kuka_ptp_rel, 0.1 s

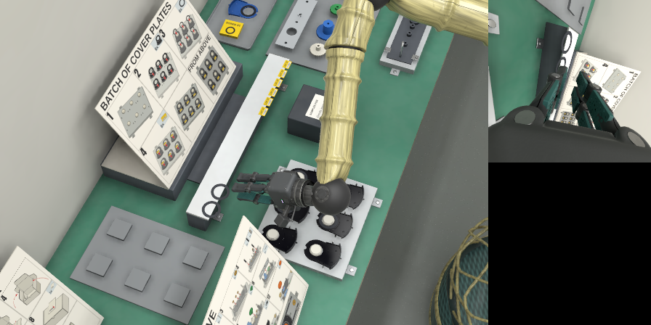R joints 105 20 59 106 37 91 32, 858 -42 125, 83 -39 -41, 37 -18 91, 20. Torso joints 579. Base. Camera 828 912 1716, 2 -54 -84, -100 3 -4

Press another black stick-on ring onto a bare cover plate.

PTP_REL {A1 0.17, A2 0.00, A3 -0.14, A4 -0.20, A5 -0.23, A6 -0.44, A7 -0.44}
